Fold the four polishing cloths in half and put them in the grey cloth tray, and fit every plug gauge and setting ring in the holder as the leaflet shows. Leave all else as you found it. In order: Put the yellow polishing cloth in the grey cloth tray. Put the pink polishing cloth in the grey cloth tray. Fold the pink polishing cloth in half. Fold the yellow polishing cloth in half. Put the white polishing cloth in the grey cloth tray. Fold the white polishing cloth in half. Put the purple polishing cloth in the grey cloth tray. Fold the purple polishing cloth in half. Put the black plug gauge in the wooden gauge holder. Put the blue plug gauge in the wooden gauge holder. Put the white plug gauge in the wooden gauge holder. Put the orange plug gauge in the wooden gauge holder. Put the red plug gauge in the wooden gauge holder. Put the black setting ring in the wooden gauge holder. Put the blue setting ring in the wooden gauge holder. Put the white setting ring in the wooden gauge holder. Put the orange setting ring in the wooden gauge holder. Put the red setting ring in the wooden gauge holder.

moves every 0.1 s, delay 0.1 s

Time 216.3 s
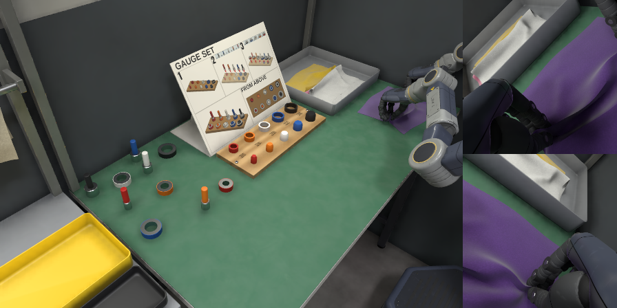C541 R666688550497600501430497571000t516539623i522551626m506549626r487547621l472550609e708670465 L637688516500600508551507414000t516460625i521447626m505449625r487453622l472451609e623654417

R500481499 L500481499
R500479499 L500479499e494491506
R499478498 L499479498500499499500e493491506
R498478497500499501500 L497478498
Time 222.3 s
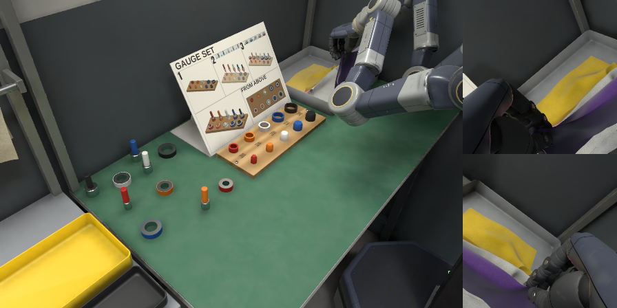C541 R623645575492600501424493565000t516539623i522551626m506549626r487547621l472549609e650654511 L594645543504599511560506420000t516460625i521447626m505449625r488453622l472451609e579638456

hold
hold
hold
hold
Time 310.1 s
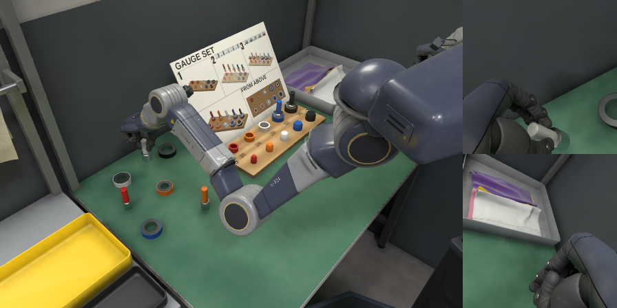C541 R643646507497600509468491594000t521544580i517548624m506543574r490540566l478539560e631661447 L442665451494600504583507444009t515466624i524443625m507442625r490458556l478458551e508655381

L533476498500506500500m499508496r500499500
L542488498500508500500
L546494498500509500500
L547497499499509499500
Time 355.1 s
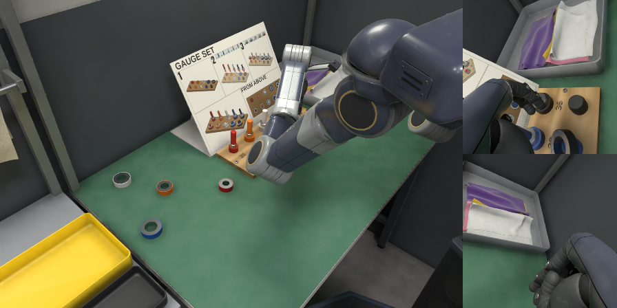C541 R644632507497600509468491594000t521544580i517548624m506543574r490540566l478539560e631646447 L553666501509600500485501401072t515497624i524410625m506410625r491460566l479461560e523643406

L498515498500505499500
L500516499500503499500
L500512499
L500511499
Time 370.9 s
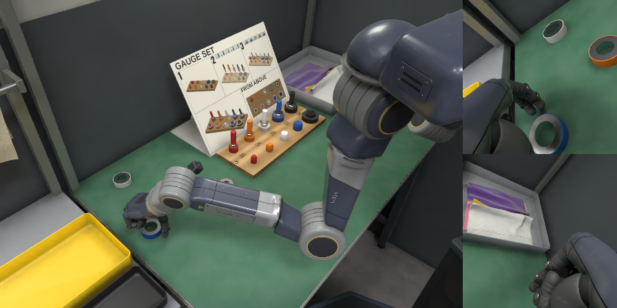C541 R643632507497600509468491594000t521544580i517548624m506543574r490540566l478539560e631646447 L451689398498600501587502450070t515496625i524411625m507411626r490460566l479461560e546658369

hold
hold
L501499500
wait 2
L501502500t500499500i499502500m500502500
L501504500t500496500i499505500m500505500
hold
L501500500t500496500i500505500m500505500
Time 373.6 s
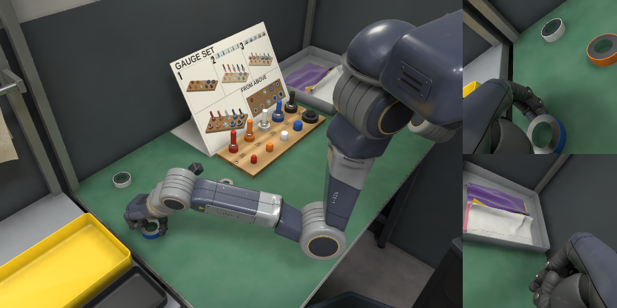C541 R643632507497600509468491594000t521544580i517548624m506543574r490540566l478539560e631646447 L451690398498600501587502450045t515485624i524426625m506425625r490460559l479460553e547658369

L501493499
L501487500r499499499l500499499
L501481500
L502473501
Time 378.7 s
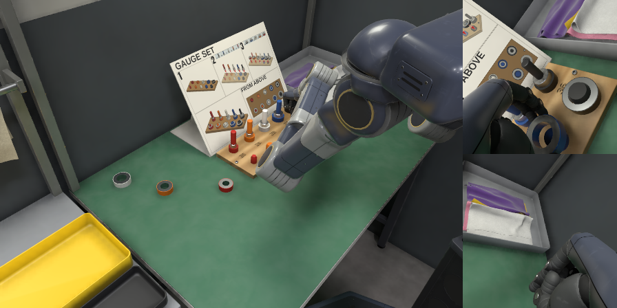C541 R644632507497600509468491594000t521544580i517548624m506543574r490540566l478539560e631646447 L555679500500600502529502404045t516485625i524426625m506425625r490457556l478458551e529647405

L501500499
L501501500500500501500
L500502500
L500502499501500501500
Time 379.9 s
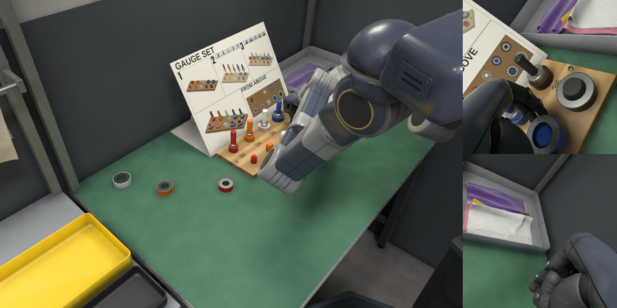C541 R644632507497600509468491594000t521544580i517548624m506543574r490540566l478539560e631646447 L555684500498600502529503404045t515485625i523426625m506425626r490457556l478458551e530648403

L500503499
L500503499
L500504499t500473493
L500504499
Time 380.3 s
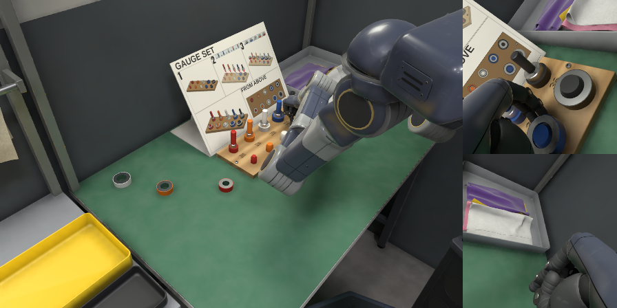C541 R644632507497600509468491594000t521544580i517548624m506543574r490540566l478539560e631646447 L555686500498600502529503404045t515485624i523426625m506425626r490457556l478458551e531648403

L500503499
L500502499
L500502498
hold
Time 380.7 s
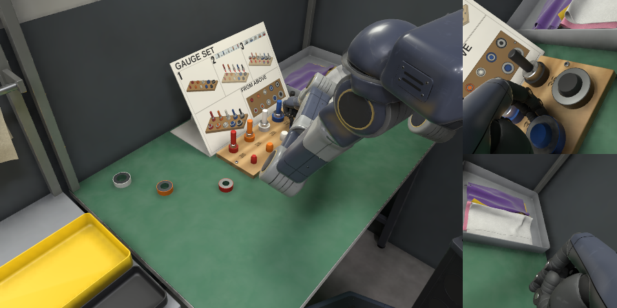C541 R644632507497600509468491594000t521544580i517548624m506543574r490540566l478539560e631646447 L555686500498600503529503404045t514485624i523426625m506425626r490457556l478458551e531648402

L499502499
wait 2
Lt501479496i499509498m500510497
L500500498t500493499i500503499m500504499
Lt500501500i500499500m500499500
Lt500502500i500498500m500498500
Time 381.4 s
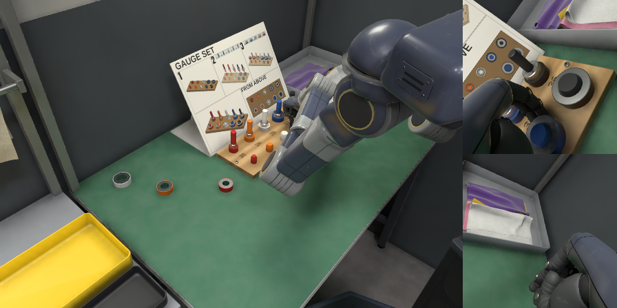C541 R644632508497600509468491594000t521544580i517548624m506543574r490540566l478539560e631646447 L555686500498600502529503404046t514486624i524425625m506424626r490457556l478458551e531648402

Lt500503500i500497500m500497500
Lt500504500i500496500m500496500
L500499499t500509500i500489500m500488499r500502504l500502503
Lt500506500m500491499r500501503l500501503
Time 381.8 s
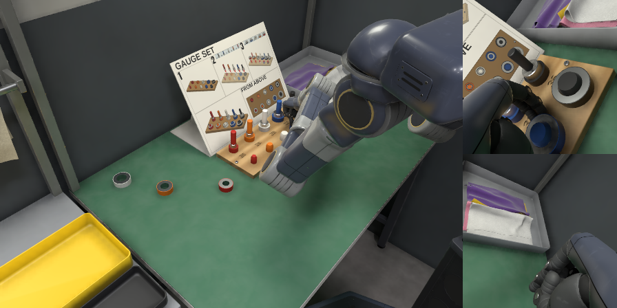C541 R644632507497600509468491594000t521544580i517548624m506543574r490540566l478539560e631646447 L555687500498600502529503404057t514491624i524419625m506418626r490457556l478458551e531649402

Lt501503500r500502507l501502506
Li500498500r500500504l501501503
Lr500501503
Lr500500502l500500502
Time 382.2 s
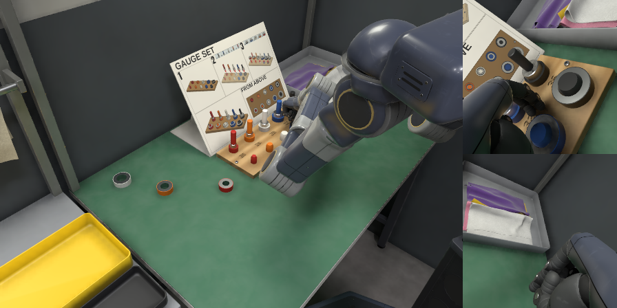C541 R644632507497600509468491594000t521544580i517548624m506543574r490540566l478539560e631646447 L555686500498600502529503404067t515494624i524413625m506412625r490459562l479460556e531648402

L500496499r500500502
L500489499r500500502
L500479499r500500502l500500502e494493507
L500470498e492491510
L494467492500498500500r500501501
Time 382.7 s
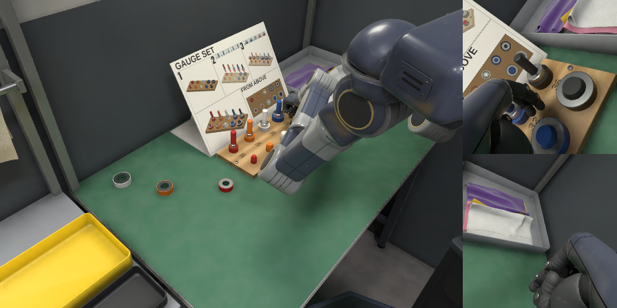C541 R644632507497600509468491594000t521544580i517548624m506543574r490540566l478539560e631646447 L555680500498600502529503404067t515494624i524413625m506412625r490459565l478460559e529646405

L483472480500496500500r500501501l501501501
L474480470500494500500
L469489464499492500500
L467495462499492500500
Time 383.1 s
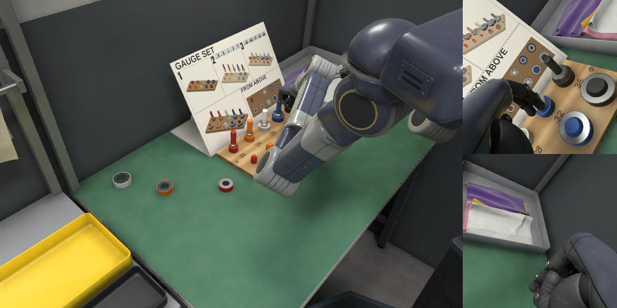C541 R644632508497600508468491594000t521544580i517548624m506543574r490540566l478539560e631646447 L549670493498600503534503406067t515494624i524413625m506412625r490460566l479461560e528648399

L466498461500492500500e511513463
L467498461500492500500
L467497462499492500500
L467497462499491500500
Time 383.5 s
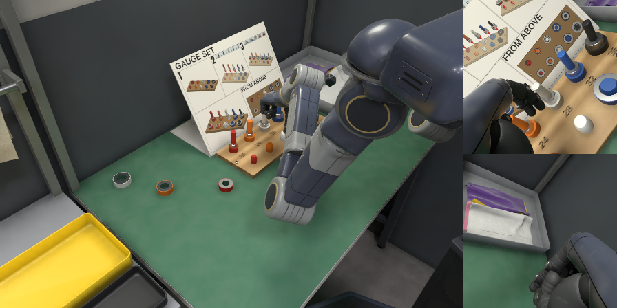C541 R644632507497600509468491594000t521544580i517548624m506543574r490540566l478539560e631646447 L534668476498600503545503411067t515494624i524413625m506412625r490460566l479461560e533654383

L467498462499491500500
L467498462500492500500
L465497463500492501500
L463498467499492501500
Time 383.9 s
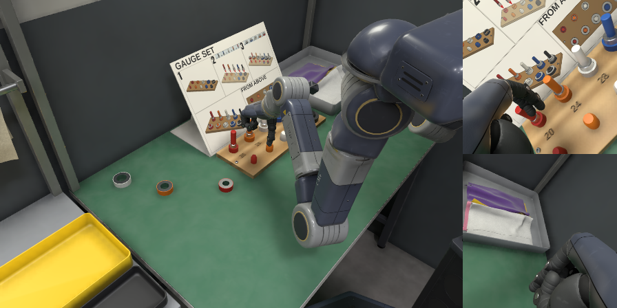C541 R644632507497600509468491594000t521544580i517548624m506543574r490540566l478539560e631646447 L517667458499600502558503418067t515494624i524413625m506412625r490460566l479461560e553658372

L459499473499492500500
L455499480500492500500
L452500487500492500500
L450501492500493500500e462494497
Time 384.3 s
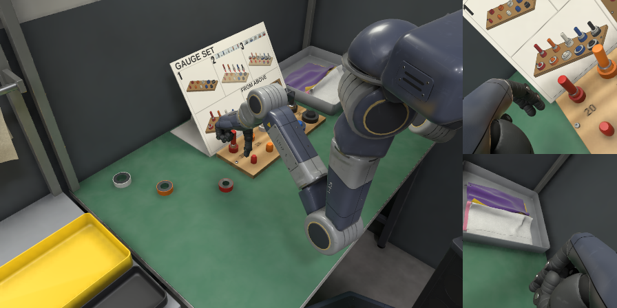C541 R644632507497600509468491594000t521544580i517548624m506543574r490540566l478539560e631646447 L501666448498600502566502425067t515494624i524413625m506412625r490460566l479461560e552658372

L450501494500493500500
L450501494500493500500
L451500495500493501500
L451500495500493501500
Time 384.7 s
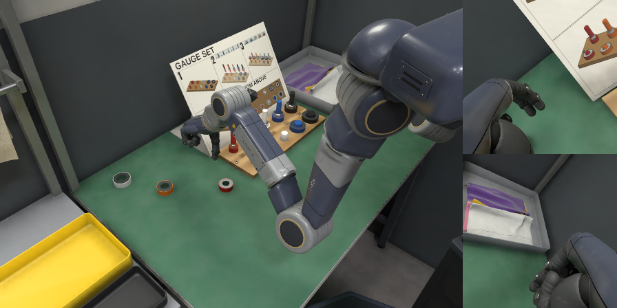C541 R643632507497600509468491594000t521544580i517548624m506543574r490540566l478539560e631646447 L479667446499600501574501432067t515494624i524413625m506412625r490460566l479461560e536655371

L451500496500493500500
L451500496500493500500e469485501
L451501495501493501500e471484502
L451501494501494501500e473484504
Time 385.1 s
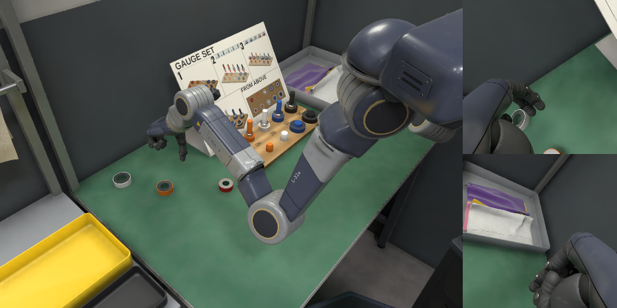C541 R643631507497600509468491594000t521544580i517548624m506543574r490540566l478539560e631646447 L454668444499600500581501441067t515494624i524413625m506412625r490460566l479461560e519648372

L452500495500494501500e473482507
L452501496500493501500e473480509
L452503496500493501500
L460510496500494501500
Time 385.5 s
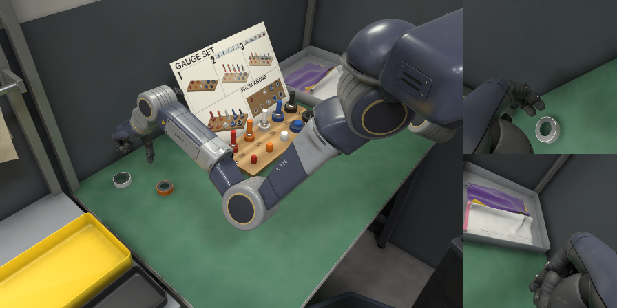C541 R643631507497600509468491594000t521544580i517548624m506543574r490540566l478539560e631646447 L435669442499600500586501449067t515494624i524413625m506412625r490460566l479461560e510641374

L477521497
L491527498500499501500
L499525499
L502519500
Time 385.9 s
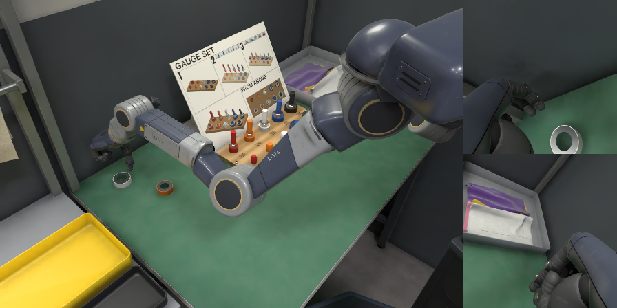C541 R643631507497600509468491594000t521544580i517548624m506543574r490540566l478539560e631646447 L423677441499600500589501454067t515494624i524413625m506412625r490460566l479461560e505637378

L502515500
L501512499
L502511499
L502509499
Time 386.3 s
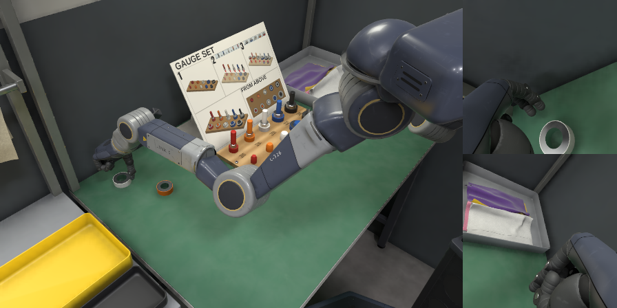C541 R643631507497600509468491594000t521544580i517548624m506543574r490540566l478539560e631646447 L423685441499600500589501454067t515494624i524413625m506412625r490460566l479461560e507639379

L501508499
L501507500
L502505500
L502503499
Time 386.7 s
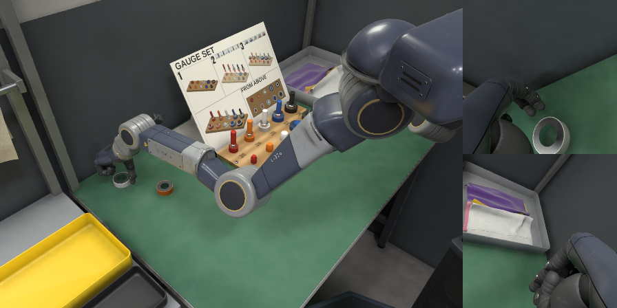C541 R643631507497600509468491594000t521544580i517548624m506543574r490540566l478539560e631646447 L423689441499600500589501453067t515494624i524413625m506412625r490460566l479461560e508639379

hold
hold
L501498500
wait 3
L502498500
hold
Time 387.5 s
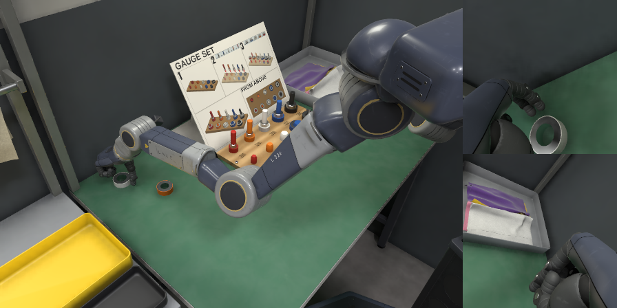C541 R643631507497600509468491594000t521544580i517548624m506543574r490540566l478539560e631646447 L423689441499600500589501454067t515494624i524413625m506412625r490460566l479461560e508639379

hold
hold
L502502499t500493500i500506500m500505500
L503504499
Lm500505500
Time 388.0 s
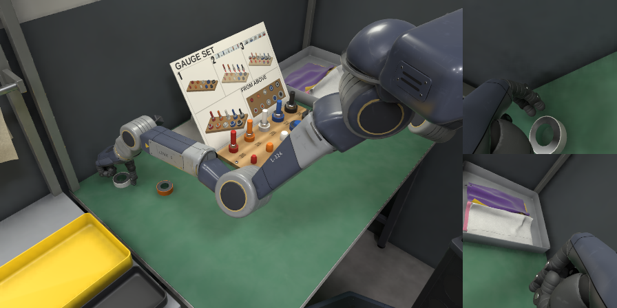C541 R643631507497600509468491594000t521544580i517548624m506543574r490540566l478539560e631646447 L423689441499600500589501454065t515493624i524414625m506413625r490460566l479461560e508640379

Lt500495500i500505500m500505500
Lt500496500i500505500m500505500
L501499499t500496500i500505500m500505500
Lt500496500i500505500m500505500
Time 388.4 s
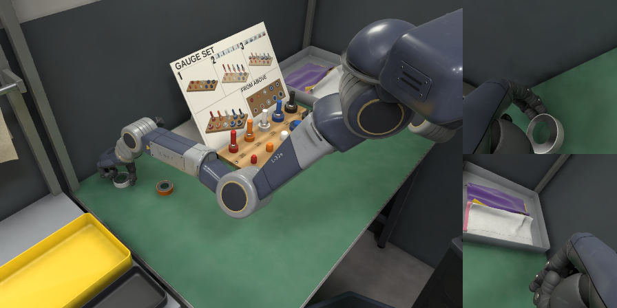C541 R643631507497600509468491594000t521544580i517548624m506543574r490540566l478539560e631646447 L423690441499600500589501454049t515485624i524422625m506421625r490460566l479461560e508640379

Li500505500m500505500
Lt499496500i500499500m500499500
Lt500496500i500502500m500502500l500500499
Lt501486498i499506499m500507498r500500497l500500498
Lt502477495i499513498m500512497l501500497
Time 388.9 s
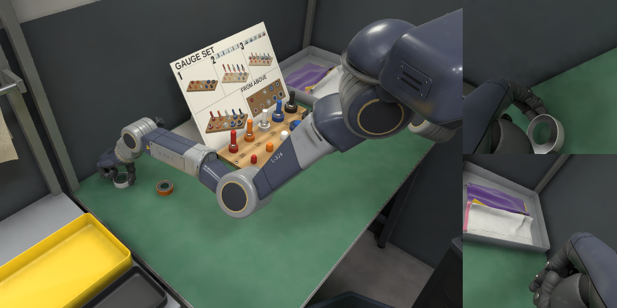C541 R643631507497600509468491594000t521544580i517548624m506543574r490540566l478539560e631646447 L423690441499600500589501454043t515482624i524424625m506423625r490460566l479461559e508640379

Lt502476494i499513497m500513496r500500497
Lt502475494i498514497m500514496r500500497l501499497
Lt502475494r500500497
Lr500500497l500500498
Lr500500497l500500498
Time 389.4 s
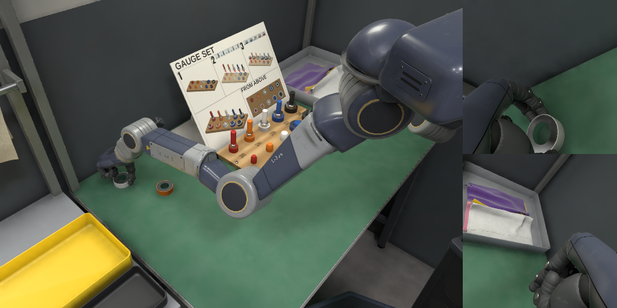C541 R643631507497600509468491594000t521544580i517548624m506543574r490540566l478539560e631646447 L423690441499600500589501453041t516481624i524426625m506425625r490460561l479460555e508640379

hold
Lr500499497l500499498
hold
L501498500
L501496500r499499499l500499499
L501492500
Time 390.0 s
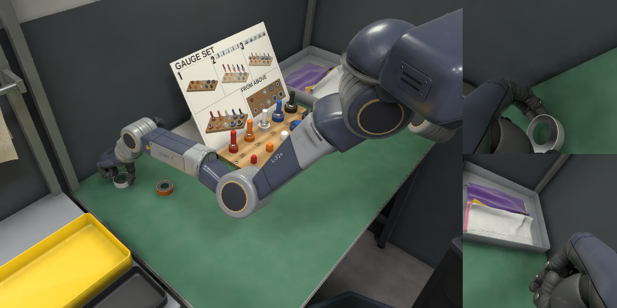C541 R643631507497600509468491594000t521544580i517548624m506543574r490540566l478539560e631646447 L423690441499600500589501454041t516481624i524426625m506425625r490459557l479460552e508640379

L501486499
L501481499t501474493r500499499l500499499e496496496
L503473499
L506468500
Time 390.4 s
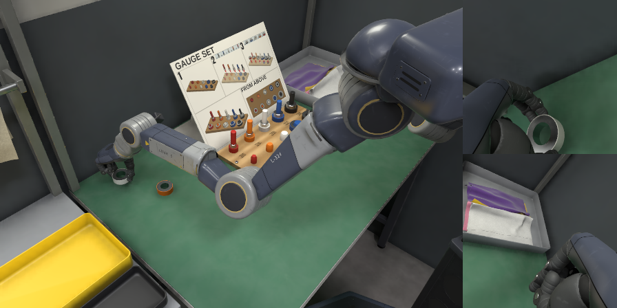C541 R643631507497600509468491594000t521544580i517548624m506543574r490540566l478539560e631646447 L423686441498600500589502453041t516481624i524426625m506425625r490459557l478459552e507639378

L519472501500502500500
L534479502500504500500
L543488502500505500500
L545494503500506499500
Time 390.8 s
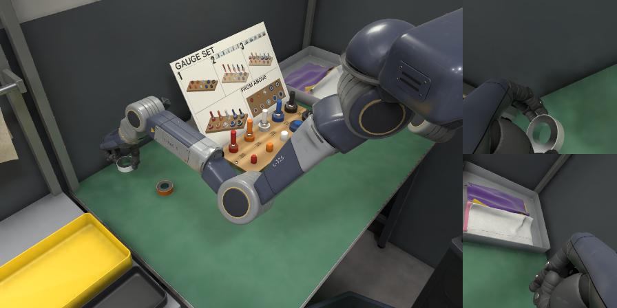C541 R643631507497600509468491594000t521544580i517548624m506543574r490540566l478539560e631646447 L431675442498600501587502451041t515481624i524426625m506425625r490458556l478458551e510641376

L546498503500506499500e523515492
L547499504500506500500e524515493
L547499503500506500500e526514495
L547498503500506499500
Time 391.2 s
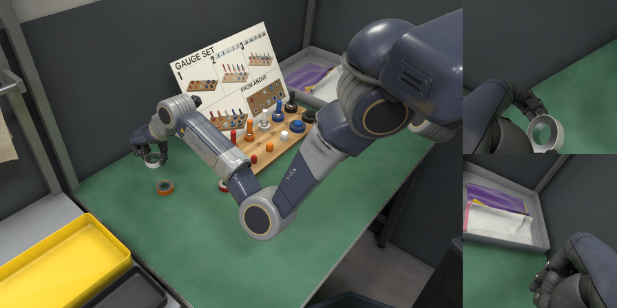C541 R643631507497600509468491594000t521544580i517548624m506543574r490540566l478539560e631646447 L450673443498600501583502444041t515481624i524426625m506425625r490458556l478458551e521649372

L546498503500505499500
L546498504500505499500
L546498504499506500500
L546498503499506500500
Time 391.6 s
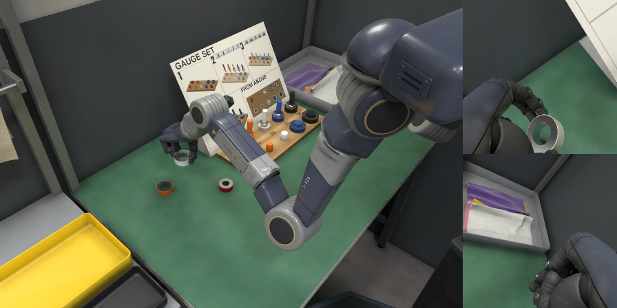C541 R643632507497600509468491594000t521544580i517548624m506543574r490540566l478539560e631646447 L470672445499600502578502438041t515481624i524426625m506425625r490458556l478458551e534654371

L546498503500506500500
L546498503500506499500
L546498504500506499500
L545498505500506500500
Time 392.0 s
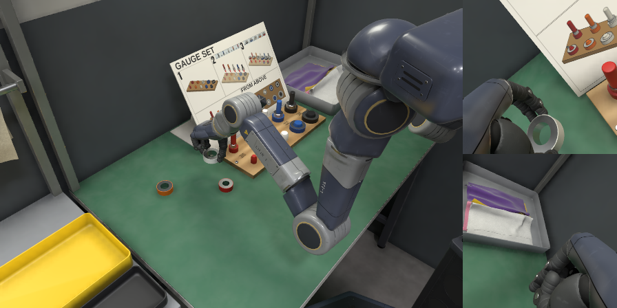C541 R643632507497600509468491594000t521544580i517548624m506543574r490540566l478539560e631646447 L492672447499600501571502430041t515481624i524426625m506425625r490458556l478458551e553658372

L544498510500507500500
L542498515500507500500
L538499522500508500500
L534500527500509499500
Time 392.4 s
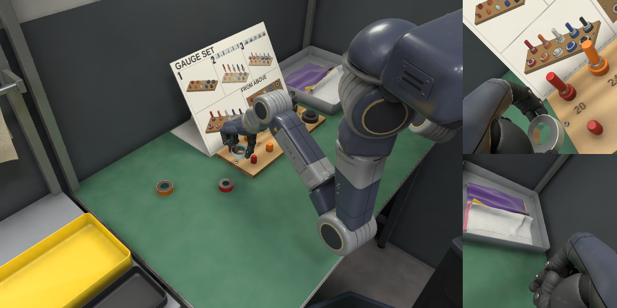C541 R644632507497600509468491594000t521544580i517548624m506543574r490540566l478539560e631646447 L511671452498600501564502423041t515481624i524426625m506425625r490458556l478458551e560658371

L531500530500509499500e461499504
L530499532500509500500e454497509
L529500532500509500500e455494516
L531499533500509499500
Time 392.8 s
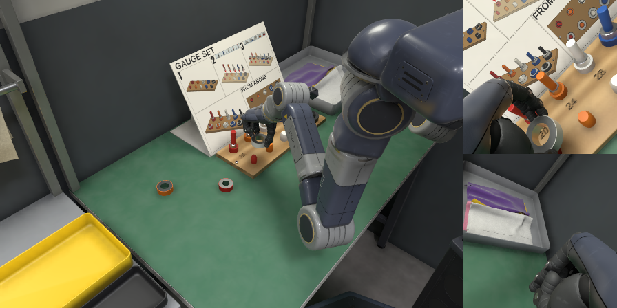C541 R643632507497600509468491594000t521544580i517548624m506543574r490540566l478539560e631646447 L525671466499600501552502415040t515481624i523427625m506425625r490458556l478458551e542657375

L531499533500509499500
L530499532501509500500
L526501528501508500500
L520503523501507500500
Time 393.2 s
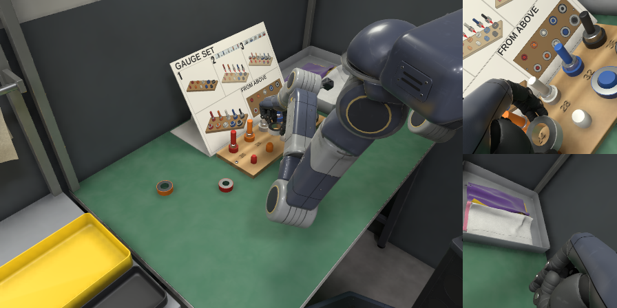C541 R643632508497600509468491594000t521544580i517548624m506543574r490540566l478539560e631646447 L537672479499600501542501409040t515481624i523427625m506425625r490458556l478458551e532653385

L512509514
L506514505501502499500
L502513500
L500509499
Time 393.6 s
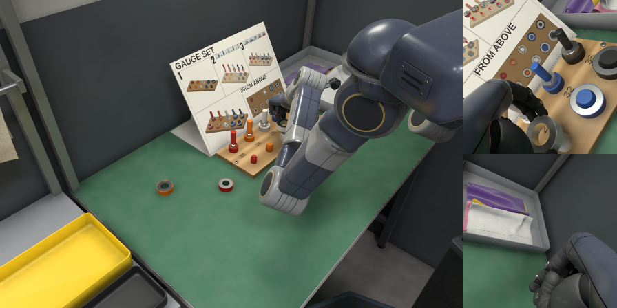C541 R644632508497600509468491594000t521544580i517548624m506543574r490540566l478539560e631646447 L543677486500600501535501406040t515481624i523427625m506425625r490458556l478458551e531652389

hold
L500501499
hold
hold
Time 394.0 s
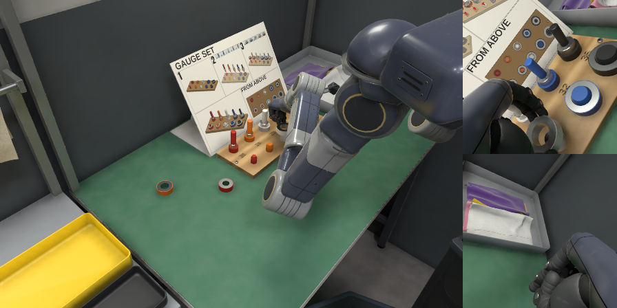C541 R644632507497600509468491594000t521544580i517548624m506543574r490540566l478539560e631646447 L543679486500600502535502406040t515481624i523427625m506425625r490458556l478458551e531653389

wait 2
L500499498
L499499498e496498501
hold
L500499499
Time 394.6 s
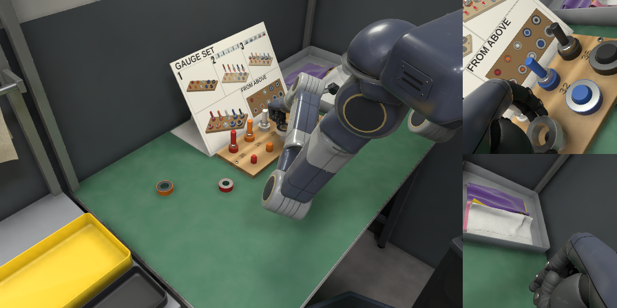C541 R644632507497600509468491594000t521544580i517548624m506543574r490540566l478539560e631646447 L542679486500600502535502406040t515481624i523427625m506425625r490458556l478458551e531653388

Lt502474493i499511498r500499499
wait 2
L501500499500500501500
L501501499
L502502499
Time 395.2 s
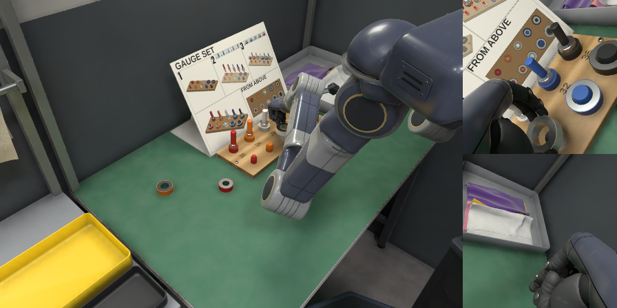C541 R644632507497600509468491594000t521544580i517548624m506543574r490540566l478539560e631646447 L542679486499600502535502406040t515481624i524427625m506425625r490457555l478458551e531652388

L502502499
L501503499
L501504499
L500504498
